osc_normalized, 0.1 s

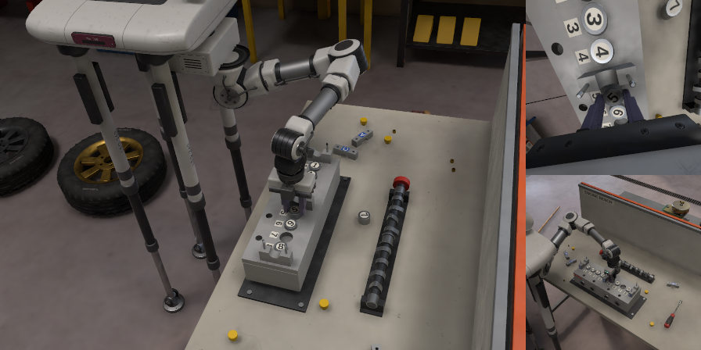R 525 -311 961, 0 1 -100, 100 1 0, 33. Base. Camera 891 -1220 1997, -32 66 -68, 93 34 -11

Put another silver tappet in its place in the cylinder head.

[-0.001, 0.001, -0.014, 0.000, 0.000, 0.000, 0.60, 0.000, 0.000, 0.000]
